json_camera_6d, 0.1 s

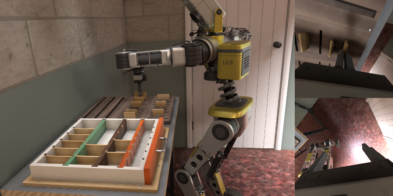R 368 -299 1705, 6 95 30, 58 -28 77, 110. L -41 -29 1494, 6 95 30, 16 -30 94, 5. Base. Camera 455, -6 -95 -30
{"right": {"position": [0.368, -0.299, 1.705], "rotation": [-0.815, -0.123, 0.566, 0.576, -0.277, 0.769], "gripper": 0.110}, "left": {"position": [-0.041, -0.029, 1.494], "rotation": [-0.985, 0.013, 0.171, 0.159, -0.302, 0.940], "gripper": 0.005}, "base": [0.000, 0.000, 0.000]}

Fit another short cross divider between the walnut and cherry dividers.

{"right": {"position": [0.368, -0.299, 1.705], "rotation": [-0.815, -0.123, 0.566, 0.576, -0.277, 0.769], "gripper": 0.110}, "left": {"position": [-0.044, -0.058, 1.476], "rotation": [-0.985, 0.014, 0.171, 0.159, -0.301, 0.940], "gripper": 0.000}, "base": [0.000, 0.000, 0.000]}
